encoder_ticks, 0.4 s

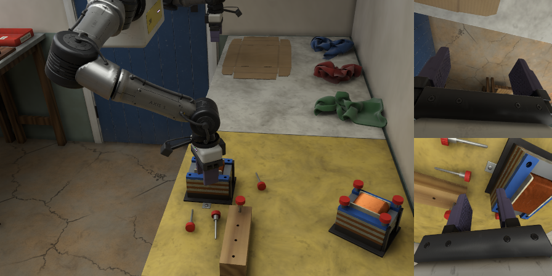R joints 64 92 -93 102 85 -62 -16, 345 -579 127, 0 1 -100, -47 88 0, 40. L joints -19 62 7 144 63 -103 44, 262 364 179, 0 0 -100, 0 -100 0, 94. Torso joints 405. Base. Camera 488 -1437 793, -13 83 -54, 99 13 -4
2782,3091,995,3212,3011,1339,1862,40,1833,2754,2131,3684,2770,872,2551,94,405,0,0,2048

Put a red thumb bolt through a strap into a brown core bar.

2855,2978,957,3000,3074,1311,1478,40,1832,2754,2131,3684,2770,872,2551,94,405,0,0,2048
